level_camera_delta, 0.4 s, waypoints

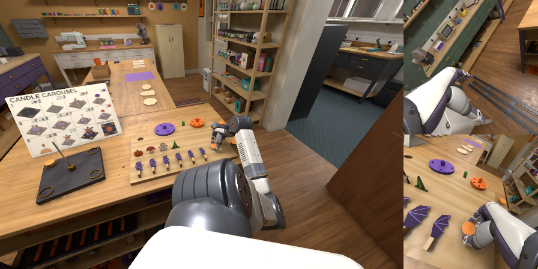R 64 538 616, -25 97 -7, -28 -1 96, 20, tips 15 21 124, 15 70 125, 7 43 73, -10 41 65, -21 39 58. L -549 330 -314, 0 100 0, 99 0 -16, 96, tips 15 12 123, 21 -106 124, 4 -106 125, -13 -107 122, -28 -104 102. Base. Head -81 37. Camera 577, 0 61 80, 100 0 0

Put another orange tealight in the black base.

R500492500500500500484t500513498i501488497m500500496r500500496l501501497 E501500
